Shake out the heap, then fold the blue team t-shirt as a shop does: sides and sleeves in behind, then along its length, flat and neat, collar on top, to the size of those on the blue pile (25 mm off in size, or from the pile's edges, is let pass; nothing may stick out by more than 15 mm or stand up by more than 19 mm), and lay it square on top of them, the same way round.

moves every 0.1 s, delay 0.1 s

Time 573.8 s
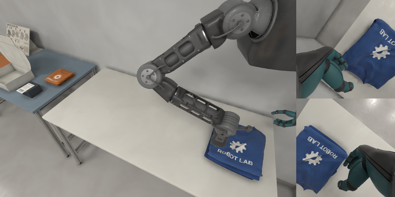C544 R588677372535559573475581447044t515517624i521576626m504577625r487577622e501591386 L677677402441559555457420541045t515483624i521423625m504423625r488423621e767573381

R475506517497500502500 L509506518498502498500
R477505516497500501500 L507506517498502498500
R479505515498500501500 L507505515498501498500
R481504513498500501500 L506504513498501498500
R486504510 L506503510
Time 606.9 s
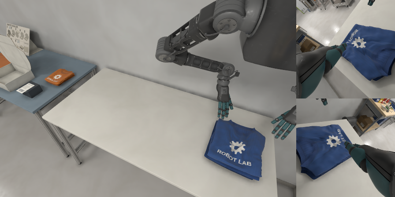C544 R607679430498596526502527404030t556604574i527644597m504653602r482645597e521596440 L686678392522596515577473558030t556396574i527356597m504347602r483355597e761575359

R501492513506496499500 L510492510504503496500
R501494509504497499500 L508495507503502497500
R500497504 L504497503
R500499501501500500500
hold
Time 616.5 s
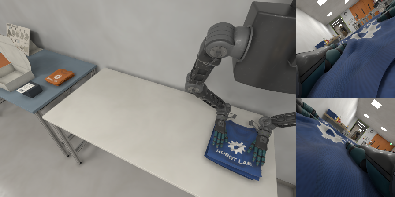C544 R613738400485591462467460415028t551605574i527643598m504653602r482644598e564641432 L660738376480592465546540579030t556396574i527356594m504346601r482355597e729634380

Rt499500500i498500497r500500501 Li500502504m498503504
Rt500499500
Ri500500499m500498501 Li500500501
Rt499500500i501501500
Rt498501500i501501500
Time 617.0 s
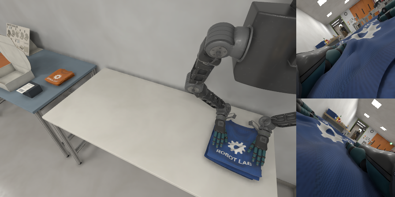C544 R612738400485592463466460415029t551605574i526644594m504653601r482645597e564641432 L660738376480592465546540579030t556396574i527356596m504346602r482355597e729634380

Ri501500501m499498502r500499501 Li500501501
Ri500497504m499498503r499499500 Lt498500501
Rt500500501r499499500 Li500501501
Ri500497504r499499500
Rt501499501m499498503r499498499 Li500501501
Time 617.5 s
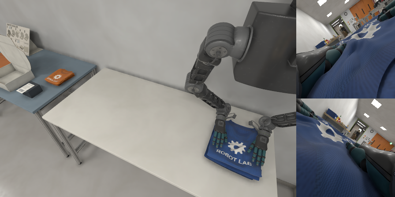C544 R612738400485592463466460415028t551605574i526644596m504653602r482644599e564641432 L660738376480592465546540579030t555396575i527356597m504346602r482355597e729634380

Lt499500500
Rr499500496
Rr500500498
Ri500498503
Rr500500501 Lt500500501m498504503
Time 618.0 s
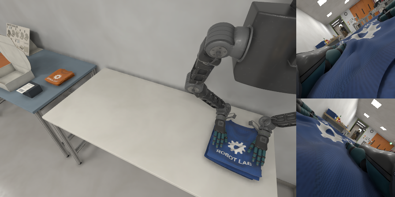C544 R612738400485592463466460415029t551605575i527644596m504653602r482644595e564641432 L660738376480592465546540579030t554396574i527357597m504346602r482355597e729634380

Lt500500501
Rt500500499r500500502 Lt499500500
Rr501499503 Lt498500500m498503503
Rt499501500i501498503m499498502r501498504
Rt498501500r501499502 Lt498500500
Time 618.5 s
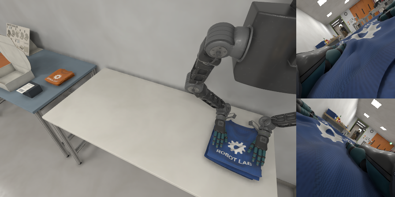C544 R612738400485592463466460415028t551605574i527644597m504653602r482645597e564641432 L660738376480592465546540579029t554396574i527357597m504347602r482355597e729634380

Rt499500500 Lt497499500
Rt501499500 Lt496499501
Rt501499501i500498502 Lt496499501
Lt498499501m499502504
Rt501500501i499498501 Lt499500500
Rt499500500i499498501 Lt500501500
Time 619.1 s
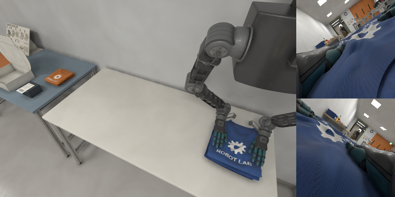C544 R612738400485591462466460415028t551605574i527643598m504653602r483645598e564641432 L660738376480592465546540579029t552395574i527356597m504346602r482355597e729634380

Rt501500500i499498501r499500500 Lm499502502
Ri500498500 Lt499500501m499501501
Rt501500500i500498500 Lt500500501m499500500
Ri500500497 Lm499501500
Rr501500501 Lt499500500m499500499
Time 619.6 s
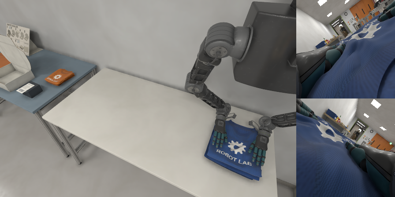C544 R612738400485591462466460415028t552605574i527643597m504653602r482645597e564641432 L660738376480592465546540579029t552395574i527356597m504347602r482355597e729634380

Lm499500499
Lm499501499
Ri500500501 Lt499500501m499501499
Lt498499501m499500498
Rt500499500i500499502r500499500 Lm499499496
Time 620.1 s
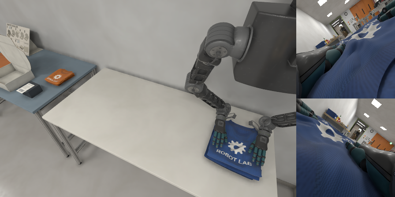C544 R612738400485592463466460415029t552605574i527645594m504654602r482646597e564641432 L660738376480592465546540579028t551395574i527356597m504347603r482355597e729634380

Ri500498504 Lt500501500m499498495
Ri500497505r500500499 Lm499498494
Rt498501501r500499500 Lt501501500m500500498
Rr500499499 Lm500501500
Rr500499499 Lt500500501m501502504
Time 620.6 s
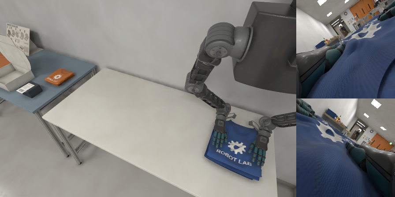C544 R612738400485591462466460415028t551605575i527643597m504653602r482643600e564641432 L660738376480592466546540580030t552395574i527356596m504345597r482355597e730634380

Rt501499500r500499498 Li499502502m501502505
Rr500500497 Lm501503506
Rt502499500r500502494 Lm500503505
Rr500502496 Li498501502
Rt500500501r500501498
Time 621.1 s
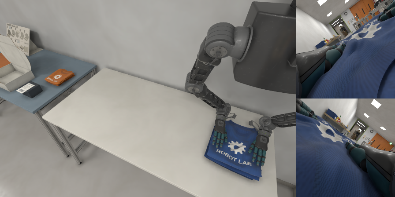C544 R612738400485592463466460415029t552605574i527644597m504653602r482646594e564641432 L660738376480592465546540579029t552395574i527357597m504346601r482355597e730634380

Rt499500500r500499502
Ri499498502r500499503 Lm501503503
Rr500499504 Li499501501
Rr500498504 Li499501500
Rt499500500r500499502
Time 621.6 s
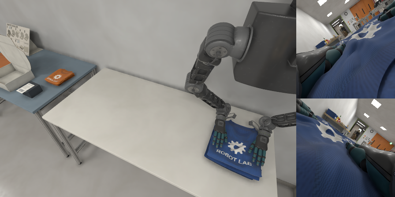C544 R612738400485592463466460415029t551605574i527644597m504653602r482645596e564641432 L660738376480592465546540579029t552395574i526357597m504346601r482355597e730634380

Rt499501500 Lm500502503
Li500501501
hold
Rt501499500 Lm501503504
hold
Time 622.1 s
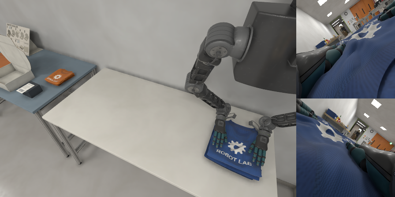C544 R612738400485592463466460415028t550606574i526644597m504653602r482645597e564641432 L660738376480592465546540579029t552395574i526357596m504346602r482355597e730634380

Li500501502m500503503
Rt500500501i500497503 Lm500501501
Rt498501501
Rt499500500 Lm500501500
Rt501499500 Lm500501500
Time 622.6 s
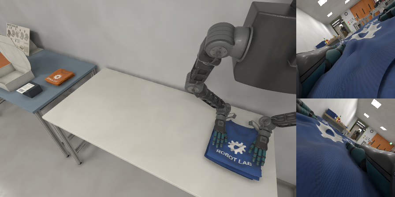C544 R612738400485592463466460415028t550606574i527643597m504653602r482645597e564641432 L660738376480591465545540579028t552395574i526357597m505347603r482355597e729634380

Lm500501499
Rt501500500i500498503 Lm500501499
Rt499501500 Lm500501499
Li500501500m500500498
Rt500499500 Lm500499497
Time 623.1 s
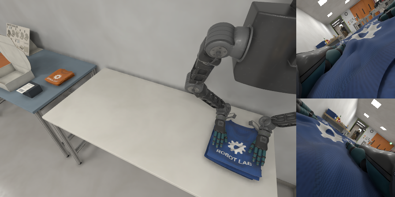C544 R612738400485592463466460415028t551606574i527644597m504653602r482645597e564641432 L660738376480591465545540579028t552395574i526357597m505347603r482355597e729634380

Rr501499501 Lm500498495
Lm500497494
R499502500t499501501 L502502499m500497493
R498502501 L503502499m500499497
Rt499500501 L503502499m499500500
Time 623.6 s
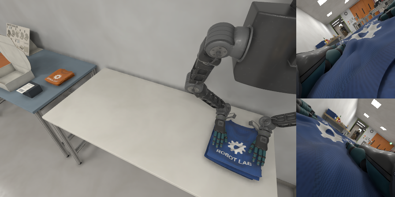C544 R612738400485592463466460415028t551606575i527644597m504653602r483645597e564641432 L660738376480592466546540580030t552395574i527357596m505343595r482355597e730634380

R497502501i500497502 Li500501502m500501504
R497502502i499497502r500500501 L503502499t499500500m500501504
R497502502t503499500r499500501 L503502499i500501502m500503505
R497502502 Lm500504505
Rr499500500 L503502499m500504504
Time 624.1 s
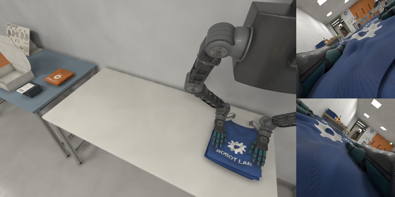C544 R612738400485592463466460415028t552605575i528643596m504653602r483645597e563641433 L661738375480592466546540580030t552395574i528356596m505344599r482355597e730634380

Ri498498503r499501499 Lt498499500i499501502m500504504
hold
Rr499501499 L502502499t498500501i498502502m499503504
Rt500500499r500500499 Lt499501501i498500500
Li498501500
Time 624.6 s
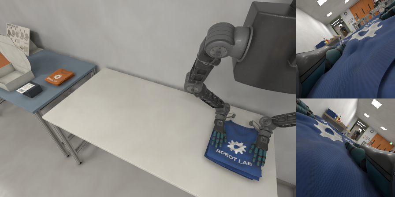C544 R611738401485592463466460415029t553605574i527643597m504653602r482646596e563641433 L661738375480592465546540579029t551395574i527356597m504346601r482355597e730634380

Rt499500500i498498503r500500499 Lt499500501i499502501
Rt499500500r500501498 Lt498499501m499503504
Rt498500501r500501498
Ri498498502r500501497 Lt499500501
Rt500500501r500501496 Lm499502502
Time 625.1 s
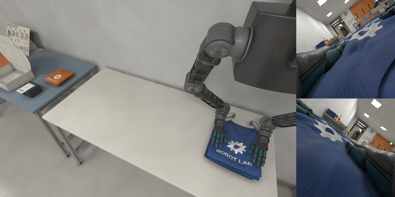C544 R611738401485592463466460415028t551605574i526643597m504653602r482644599e563641433 L661738375480592465546540579028t551395574i526357596m504346602r482355597e730634379

Rr500502495 Lt500501501i500501502m499501501
Ri499498502r500503494 Lm499502501
Rr500501498 Lm499504503
Rr500498503 Lt499500500
Rr500498504
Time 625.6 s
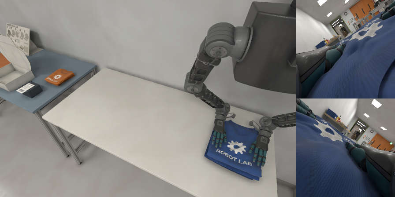C544 R611738401485592463466460415028t552605574i526644597m504653602r482646594e563641433 L661738375480592465546540579029t552395574i527357597m504347601r482355597e730634379

Rr500498504 Li499501501
Rr500499502 Lt499500500
hold
Rt500500499i500498503 Lt500500501
Lt500500501m499503504
Li499500501
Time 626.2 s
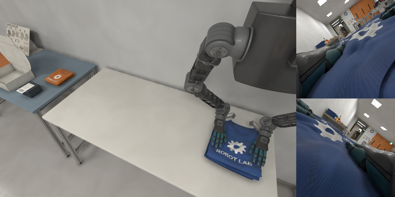C544 R611738401485592463466460415028t551605574i527644597m504653602r482645597e563641433 L661738375480592465546540579028t552395574i527357597m504347601r482355597e730634379

Rt499500500i499498502
Rt499500501i499497502 Li500501501
Rt498500501i499498502
Rt499500501i499498502
Li500501501
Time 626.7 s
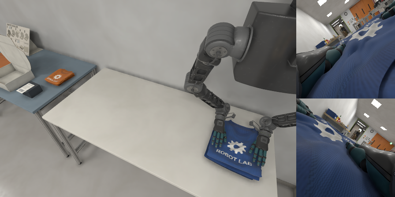C544 R611738401485592463466460415028t550605574i527644597m504653602r482645597e563641433 L661738375480592465546540579028t552395574i527358599m504347602r482355597e730634379

hold
Li500501500
Rt500500501 Li500500499
R498498501 L502498500i500500498m499502503
R498492501 L502493500i500500498
R499488502t500499500m499499501 L502489500i500500497
R500487502t502500500i500499501 L502488500m500501501
R502488504t504499499i501501499m500501499 L503488504t501500500i500497494m500499499
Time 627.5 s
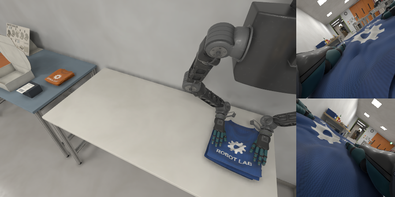C544 R611734401485592464466461415027t551605575i526642599m504652604r482645597e559640434 L661734375480592466546539580027t551395575i527359599m504349605r482355597e734632379

R504489507500499500500i501502498 L503489508500501500500t503501500i500497498m501498497
R507491513500497500500t502499500m501501499 L505491513500502500500t504501500
R509493516500497500500 L507493515501503500500
R510496518500497500500t501500500 L509496518501504500500i500501501
R512499520500496499500 L510499520500504499500
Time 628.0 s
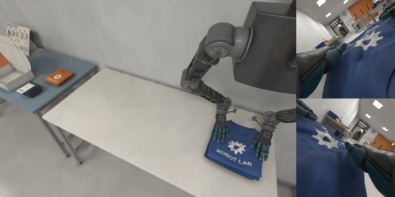C544 R614729407487592463469461413030t555604575i527643597m504653602r482645597e559638437 L664729381479592468549539579030t556396575i527356596m505347602r482355597e737629380

R512500523501495499500 L510500523500504499500t501500500
R512500524501495500500 L509500524500504500500
R512500522500496500500 L510500522500505500500t499500500
R513499521500496500500 L510500522501504500500t497499500
R511499520501496500500 L509500520501504500500
